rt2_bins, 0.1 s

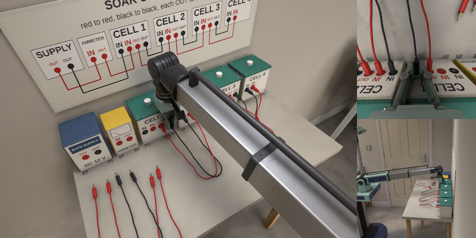R 930 116 73, 0 0 -100, -1 100 0, 12. Base. Camera 441 306 629, 64 -29 -72, -47 -88 -6

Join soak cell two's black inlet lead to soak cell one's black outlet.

0 128 128 128 128 128 128 185 128 128 128
